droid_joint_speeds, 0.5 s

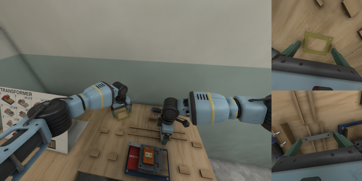R joints 110 34 -110 102 83 -70 -12, 470 -157 34, 0 -1 -100, -99 14 0, 106. L joints 99 9 -92 51 82 -79 66, 618 94 25, 0 1 -100, -39 92 1, 106. Torso joints 440. Head 0 38. Camera 181 0 565, 79 0 -62, 0 -100 0

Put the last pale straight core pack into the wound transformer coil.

[-0.04, -0.01, -0.01, -0.03, -0.03, 0.02, -0.01, 0.03, -0.03, -0.02, 0.00, -0.05, -0.01, 0.03, -0.02, 0.03, 0.000, 0.00, 0.00]
